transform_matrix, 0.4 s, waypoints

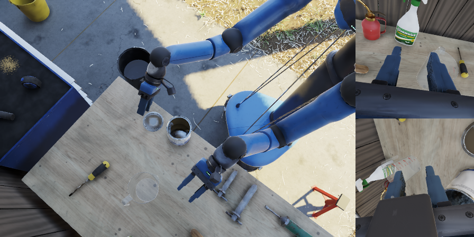R 754 102 220, 40 58 -71, -40 -58 -71, 36. L 629 437 276, 75 51 -41, 60 -79 12, 44. Camera 660 480 1222, -3 -31 -95, -99 12 0
right matrix: 0.821 -0.404 0.404 0.754 -0.571 -0.578 0.583 0.102 -0.002 -0.709 -0.705 0.220; gripper: 0.036
left matrix: 0.264 0.603 0.753 0.629 0.342 -0.788 0.511 0.437 0.902 0.123 -0.414 0.276; gripper: 0.044

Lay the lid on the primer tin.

right matrix: 0.820 -0.405 0.403 0.754 -0.572 -0.577 0.583 0.102 -0.004 -0.709 -0.705 0.120
left matrix: 0.264 0.603 0.753 0.628 0.342 -0.788 0.511 0.437 0.902 0.123 -0.414 0.176
